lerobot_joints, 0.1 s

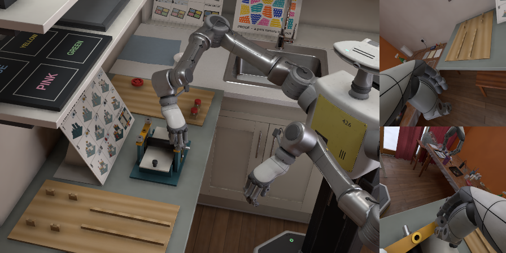R joints 93 86 -89 108 133 -56 -51, 576 -321 144, 0 -1 -100, 18 98 -1, 20, tips 16 32 134, 26 69 135, 7 68 134, -11 44 69. L joints 83 50 -63 140 62 -101 101, 526 57 183, 0 -1 -100, -100 2 0, 30, tips 15 -28 134, 25 -74 135, 7 -73 135, -11 -74 131. Torso joints 727. Base. Camera 1345 787 1235, -47 -64 -60, -83 56 6
{"right_j1.pos": 92.6, "right_j2.pos": 86.2, "right_j3.pos": -88.6, "right_j4.pos": 108.1, "right_j5.pos": 133.1, "right_j6.pos": -56.4, "right_j7.pos": -51.0, "right_grip.pos": 19, "right_thumb_x.pos": 15.6, "right_thumb_y.pos": 32.4, "right_thumb_z.pos": 133.5, "right_index_x.pos": 25.6, "right_index_y.pos": 68.7, "right_index_z.pos": 135.1, "right_middle_x.pos": 6.9, "right_middle_y.pos": 67.8, "right_middle_z.pos": 134.2, "right_ring_x.pos": -10.7, "right_ring_y.pos": 43.7, "right_ring_z.pos": 69.4, "left_j1.pos": 82.6, "left_j2.pos": 49.8, "left_j3.pos": -63.3, "left_j4.pos": 139.8, "left_j5.pos": 61.7, "left_j6.pos": -101.3, "left_j7.pos": 101.0, "left_grip.pos": 28, "left_thumb_x.pos": 14.8, "left_thumb_y.pos": -27.7, "left_thumb_z.pos": 134.1, "left_index_x.pos": 25.4, "left_index_y.pos": -73.7, "left_index_z.pos": 135.5, "left_middle_x.pos": 7.0, "left_middle_y.pos": -73.3, "left_middle_z.pos": 135.1, "left_ring_x.pos": -11.2, "left_ring_y.pos": -74.0, "left_ring_z.pos": 131.3, "t1.pos": 727.0, "forward.pos": 0.0, "left.pos": 0.0, "turn_left.pos": 0.0}

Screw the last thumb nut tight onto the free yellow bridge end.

{"right_j1.pos": 96.1, "right_j2.pos": 91.3, "right_j3.pos": -95.2, "right_j4.pos": 119.7, "right_j5.pos": 114.1, "right_j6.pos": -42.2, "right_j7.pos": -17.3, "right_grip.pos": 4, "right_thumb_x.pos": 16.9, "right_thumb_y.pos": 51.8, "right_thumb_z.pos": 127.3, "right_index_x.pos": 23.6, "right_index_y.pos": 58.8, "right_index_z.pos": 132.4, "right_middle_x.pos": 6.2, "right_middle_y.pos": 60.6, "right_middle_z.pos": 131.1, "right_ring_x.pos": -10.7, "right_ring_y.pos": 43.7, "right_ring_z.pos": 66.6, "left_j1.pos": 82.5, "left_j2.pos": 49.8, "left_j3.pos": -63.3, "left_j4.pos": 139.7, "left_j5.pos": 61.7, "left_j6.pos": -101.3, "left_j7.pos": 100.9, "left_grip.pos": 28, "left_thumb_x.pos": 14.7, "left_thumb_y.pos": -27.8, "left_thumb_z.pos": 134.1, "left_index_x.pos": 24.7, "left_index_y.pos": -74.4, "left_index_z.pos": 135.5, "left_middle_x.pos": 7.0, "left_middle_y.pos": -72.6, "left_middle_z.pos": 135.2, "left_ring_x.pos": -11.1, "left_ring_y.pos": -74.0, "left_ring_z.pos": 131.2, "t1.pos": 727.0, "forward.pos": 0.0, "left.pos": 0.0, "turn_left.pos": 0.0}
